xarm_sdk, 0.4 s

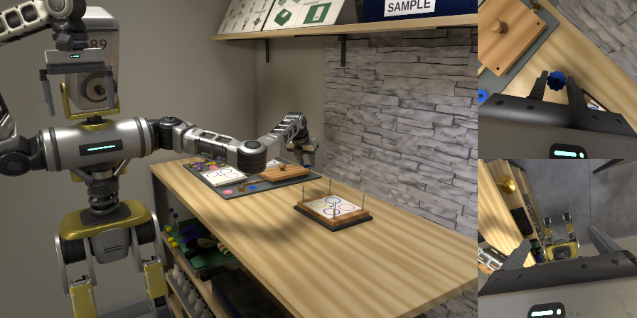R 337 -52 452, 0 0 -100, 0 -100 0, 110. L 111 731 122, -22 44 -87, 89 46 0, 37. Base. Camera 1220 -124 571, -85 43 -29, 46 89 -4
right.set_servo_cartesian([337.1, -51.8, 451.7, 180.0, -0.1, 0.0])
right.set_gripper_position(850)
left.set_servo_cartesian([110.5, 730.5, 122.3, 179.8, -29.3, 117.5])
left.set_gripper_position(284)
base.move(0.0, 0.0, 0.0)

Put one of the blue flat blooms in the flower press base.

right.set_servo_cartesian([337.2, -51.9, 451.6, 180.0, 0.0, 0.0])
left.set_servo_cartesian([230.1, 694.3, 120.7, 179.8, -29.4, 109.2])
left.set_gripper_position(272)
base.move(-0.2, 0.0, 0.0)
